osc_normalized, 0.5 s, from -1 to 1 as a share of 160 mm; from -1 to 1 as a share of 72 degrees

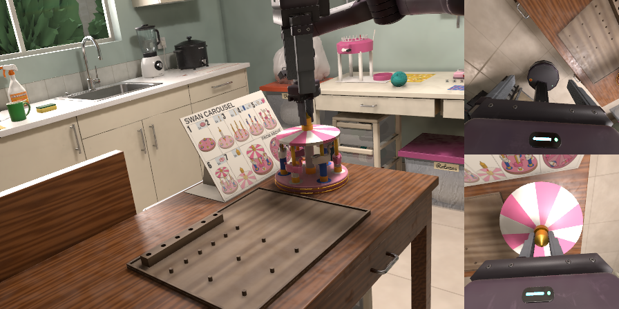R 489 -628 208, 0 0 -100, -55 -84 1, 27. L 445 159 479, 0 0 -100, 21 -98 0, 110. Base. Camera 399 797 586, 23 -92 -31, -97 -20 -13

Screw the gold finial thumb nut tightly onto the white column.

[0.000, -0.001, -0.002, 0.005, -0.002, -0.699, 0.66, 0.000, 0.000, 0.000, 0.000, 0.000, 0.000, -1.00, 0.000, 0.000, 0.000]
